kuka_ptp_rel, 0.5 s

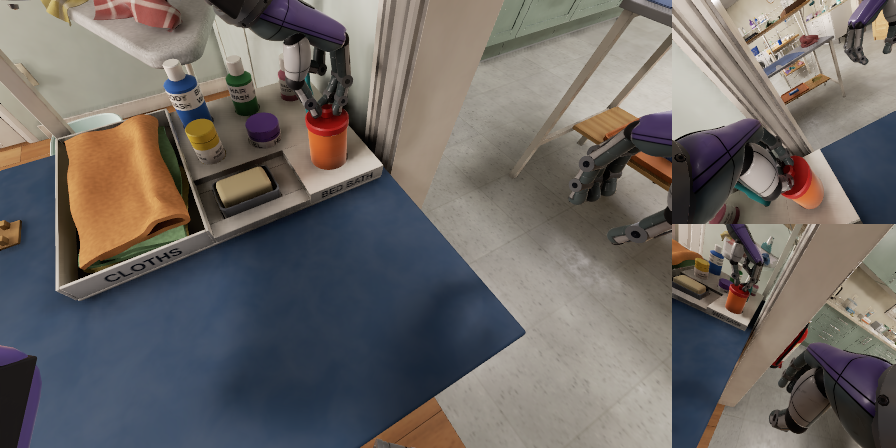R joints 113 87 -61 144 80 -71 39, 405 -228 122, 0 0 -100, 94 35 0, 34, tips 15 22 124, 21 71 126, 4 71 125, -12 72 122. L joints -26 134 65 109 103 -41 10, 541 76 119, -2 -7 -100, -66 75 -4, 4, tips 15 -38 123, 25 -62 126, 5 -51 124, -10 -43 55. Torso joints 267. Base. Head 8 56. Camera 198 10 356, 55 8 -83, 14 -99 0

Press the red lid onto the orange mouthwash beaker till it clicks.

R: PTP_REL {A1 0.02, A2 -0.24, A3 0.00, A4 -0.04, A5 -0.09, A6 -0.17, A7 0.13}
L: PTP_REL {A1 -0.69, A2 -0.04, A3 -0.31, A4 -0.12, A5 -0.04, A6 0.55, A7 -0.25}
L: GRIP(0.0)
